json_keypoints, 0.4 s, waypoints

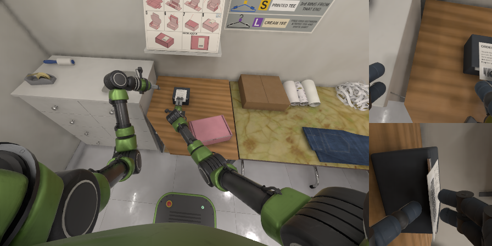R 747 95 814, 99 -2 -14, 14 0 99, 18, tips 0 -19 145, 12 17 146, -12 17 146. L 678 266 981, 64 4 -76, 6 -100 0, 99, tips 0 59 146, 12 -58 147, -12 -57 147. Base. Camera 104 8 1532, 54 5 -84, 9 -100 0
{"right": {"points": [628.5, 96.8, 830.4, 744.7, 94.8, 794.9, 750.0, 94.9, 832.7], "thumb": [0.0, -18.5, 144.8], "index": [11.5, 16.7, 146.5], "middle": [-11.5, 16.9, 146.2]}, "left": {"points": [601.1, 261.6, 1073.1, 682.2, 207.1, 981.4, 674.7, 325.8, 981.4], "thumb": [0.0, 58.6, 145.8], "index": [11.5, -57.5, 146.7], "middle": [-11.5, -57.2, 146.5]}, "base": [0.0, 0.0, 0.000]}

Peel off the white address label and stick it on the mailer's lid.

{"right": {"points": [628.8, 96.9, 830.3, 745.8, 94.9, 800.9, 749.4, 94.9, 826.2], "thumb": [0.0, -12.3, 145.1], "index": [11.5, 8.9, 146.7], "middle": [-11.5, 10.0, 146.6]}, "left": {"points": [601.4, 261.5, 1072.9, 682.4, 206.9, 981.2, 674.9, 325.8, 981.3], "thumb": [0.0, 58.0, 145.7], "index": [11.5, -57.9, 146.7], "middle": [-11.5, -57.5, 146.5]}}
